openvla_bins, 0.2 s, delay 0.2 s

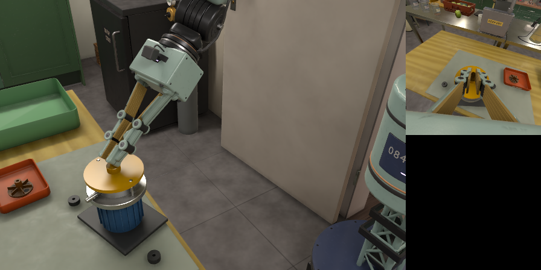R -182 35 765, -52 85 -9, -73 -39 56, 12. Camera 671, 0 -82 -57

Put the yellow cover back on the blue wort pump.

128 131 130 128 128 128 0
